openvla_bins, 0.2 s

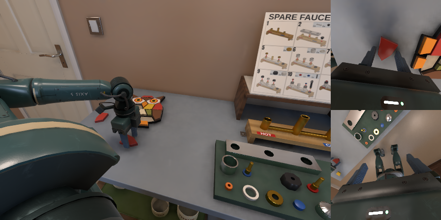R 259 10 135, 0 82 57, 71 40 -58, 110. L -131 109 577, 1 83 56, 31 -54 79, 53. Base. Head 45 34. Camera 436, 0 -82 -57

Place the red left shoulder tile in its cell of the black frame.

128 128 128 128 128 128 255 128 128 128 128 128 128 86 128 128 128 128 128
